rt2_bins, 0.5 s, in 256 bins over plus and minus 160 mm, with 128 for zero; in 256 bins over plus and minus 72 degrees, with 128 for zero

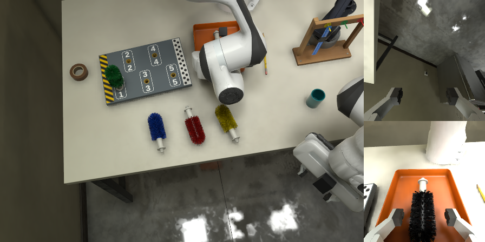R 306 -223 65, -62 -62 -48, -71 70 0, 66. L 516 263 170, 40 -9 -91, 10 99 -5, 70. Camera 826 150 1013, -23 -29 -93, -68 73 -6

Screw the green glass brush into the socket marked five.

0 137 130 172 128 127 121 33 128 128 128 128 128 128 31
